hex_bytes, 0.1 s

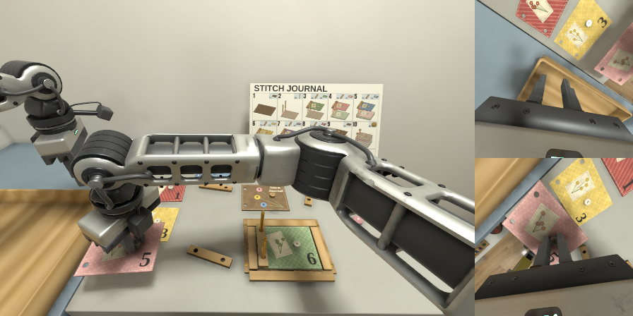R -199 361 231, -16 98 8, 44 0 90, 14. L -348 305 361, 0 100 0, 33 0 -94, 30. Base. Head -10 36. Camera 453, 0 58 81, 100 0 0

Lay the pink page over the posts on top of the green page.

7C287D6DA81781078BFF6800800800800800800B95800800800800800
